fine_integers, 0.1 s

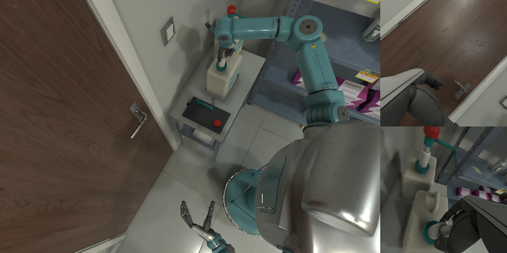R 489 -515 321, 27 19 -94, -60 -73 -32, 16, tips 8 27 123, 17 70 126, 7 45 63. L 377 160 261, 35 -93 7, -92 -36 -12, 96, tips 15 12 123, 21 -106 124, 4 -106 125. Base. Camera 362 143 1131, 18 -31 -93, -94 -35 -6
48915,-51480,32128,-26745,9834,-2792,1608,786,2662,12335,1747,6999,12558,660,4540,6308,37745,16009,26091,13710,-10757,16029,9600,1516,1194,12311,2122,-10563,12425,405,-10616,12530,0,0,0

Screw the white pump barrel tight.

48931,-51470,35135,-26641,9796,-2884,1719,886,2562,12235,1746,7199,12458,664,4530,6305,37694,16051,26113,13703,-10755,16035,9600,1514,1192,12312,2123,-10560,12426,405,-10614,12531,4,3,1
